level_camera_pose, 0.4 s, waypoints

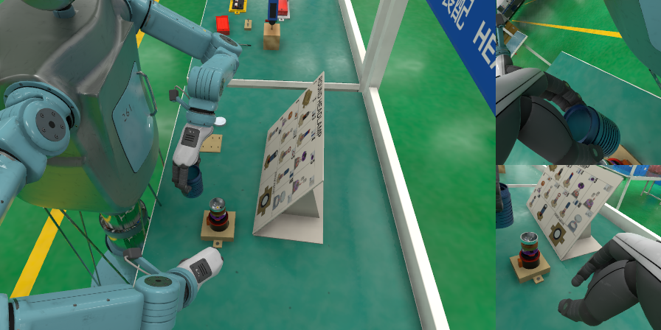R -97 722 367, -25 88 41, 85 0 53, 12, tips 16 28 124, 15 66 125, 6 43 74. L -127 683 572, 0 100 1, 30 -1 95, 47, tips 15 -14 124, 24 -76 125, 7 -76 125. Base. Camera 904, 1 75 67, 100 -1 0
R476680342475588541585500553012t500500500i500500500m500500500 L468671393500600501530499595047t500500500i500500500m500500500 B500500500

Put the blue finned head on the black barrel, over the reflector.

Rm500501500 L483682392500600501530499595032t501482497i499509499m500509498
